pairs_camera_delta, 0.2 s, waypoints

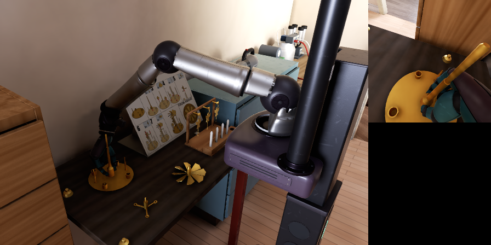R -284 183 1118, 32 88 35, -72 47 -52, 9, tips 14 29 124, 15 62 126, 6 44 67, -10 40 59, -21 40 53. Base. Camera 740, 2 -87 -49

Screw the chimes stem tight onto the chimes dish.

position x=+1 y=+0 z=+1 rotation rx=-0.5 ry=+29.7 rz=+16.5 grip=-9 thumb thumb_x=+3 thumb_y=+20 thumb_z=-7 index index_x=+3 index_y=-21 index_z=-8 middle middle_x=+0 middle_y=+0 middle_z=-2 ring ring_x=+0 ring_y=+1 ring_z=-2 little little_x=+0 little_y=+1 little_z=-1 | base forward=+0 left=+0 turn_left=+0.0
